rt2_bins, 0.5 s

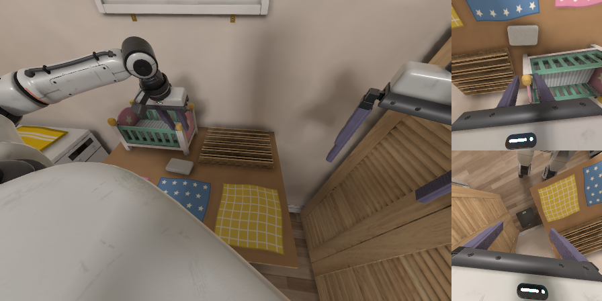R 431 -60 253, 0 0 -100, 0 100 0, 128. L 383 465 143, 30 18 -94, -53 85 -1, 41. Base. Head 38 45. Camera 134 50 476, 55 43 -71, 62 -79 0

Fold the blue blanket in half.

0 128 128 128 128 128 128 0 126 127 138 129 129 128 166 128 128 128 128 128
